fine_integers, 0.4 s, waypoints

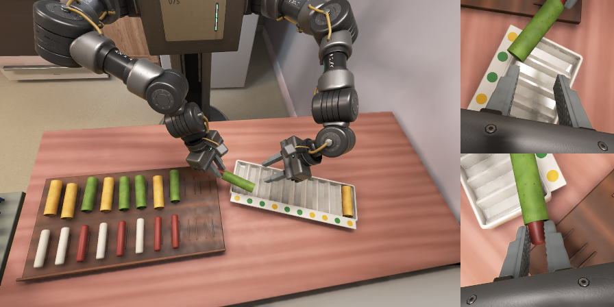R 648 -1 90, 29 40 -87, 80 -59 0, 18. L 691 132 126, -9 -56 -82, -99 17 0, 41. Base. Camera 932 -93 725, -46 19 -87, 21 97 10
64847,-73,9039,-25276,-12755,-6656,1763,69069,13221,12602,16959,-20061,5331,4065,0,0,0

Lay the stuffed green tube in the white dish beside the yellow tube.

67016,3337,9388,-21388,-17387,-5662,1475,69055,13255,12613,16961,-20055,5336,4065,3,-1,2
